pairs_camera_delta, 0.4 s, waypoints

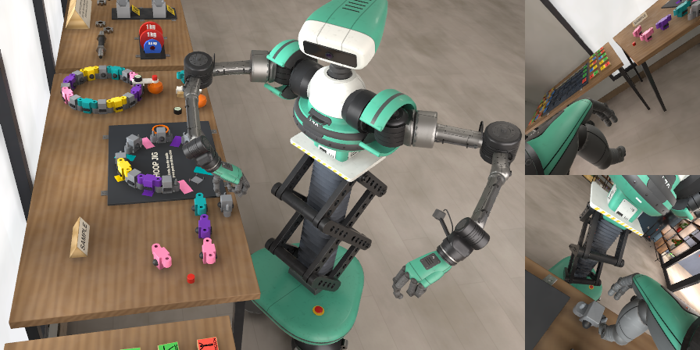R -106 55 1709, -7 77 63, 98 -7 19, 52, tips 15 13 125, 24 80 126, 6 80 126, -10 40 66, -21 39 60. L 378 295 1379, -10 78 62, 95 -12 30, 44, tips 16 -17 124, 24 -76 125, 7 -77 125, -10 -40 66, -21 -39 60. Base. Camera 1187, 8 -78 -62

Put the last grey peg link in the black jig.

R: position x=-11 y=+20 z=+33 rotation rx=-0.5 ry=+0.6 rz=+0.4 grip=+1 thumb thumb_x=+0 thumb_y=+0 thumb_z=+0 index index_x=+0 index_y=+0 index_z=+0 middle middle_x=+0 middle_y=+0 middle_z=+0 ring ring_x=+0 ring_y=+0 ring_z=+0 little little_x=+0 little_y=-1 little_z=+0 | L: position x=+0 y=+0 z=+0 grip=-1 thumb thumb_x=+0 thumb_y=+0 thumb_z=+0 index index_x=+1 index_y=+0 index_z=+0 ring ring_x=+0 ring_y=+0 ring_z=+0 little little_x=+0 little_y=+0 little_z=+0
